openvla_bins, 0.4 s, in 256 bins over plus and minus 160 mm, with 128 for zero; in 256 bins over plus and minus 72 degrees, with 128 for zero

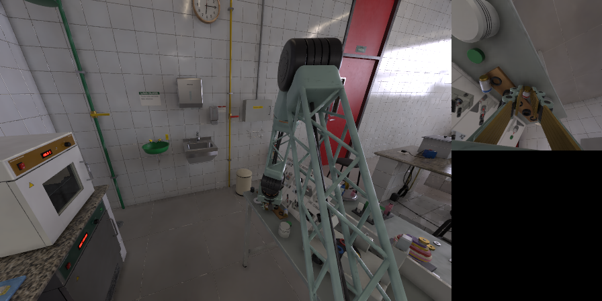R 263 356 954, 15 63 76, -95 -11 28, 23. Base. Camera 713, 0 -93 -37

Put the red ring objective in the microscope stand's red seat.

126 122 120 129 131 129 21 128 128 128
